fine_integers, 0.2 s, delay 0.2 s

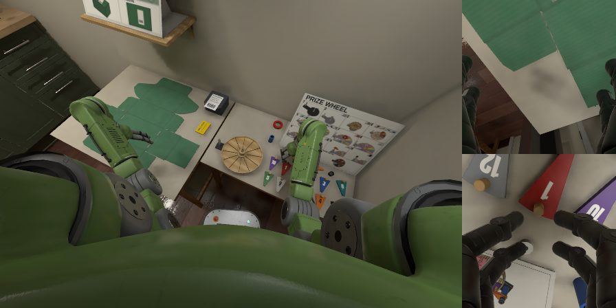R 444 -275 52, 0 0 -100, -8 100 0, 29, tips 19 -22 147, 18 22 146, -18 22 146, -18 -22 147. L 399 485 146, 0 0 -100, 64 -77 0, 126, tips 18 74 147, 18 -74 147, -18 -74 147, -18 74 147. Base. Camera 94 6 789, 43 3 -90, 8 -100 0
44439,-27527,5217,1307,-31368,1,2860,1878,-2216,14651,1842,2243,14626,-1842,2226,14633,-1842,-2236,14667,39869,48518,14632,29515,10731,18,12610,1842,7400,14658,1842,-7407,14654,-1842,-7407,14654,-1842,7407,14654,0,0,0

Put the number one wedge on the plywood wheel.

44524,-27498,3047,1295,-31376,13,1652,1879,-1445,14651,1842,1680,14627,-1842,1667,14632,-1842,-1508,14670,39876,48515,14632,29521,10733,21,12610,1842,7402,14656,1842,-7410,14652,-1842,-7410,14652,-1842,7410,14652,1,7,2
